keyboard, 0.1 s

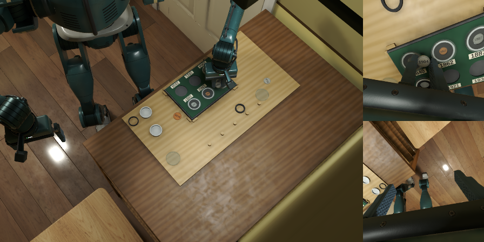R -390 1046 380, 0 100 0, -96 0 -27, 110. L 151 1270 699, 1 100 -1, -99 1 -11, 23. Base. Camera 2141, 1 92 40, 100 -1 0

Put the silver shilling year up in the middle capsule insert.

L> a7 f1 w19 q2 x3
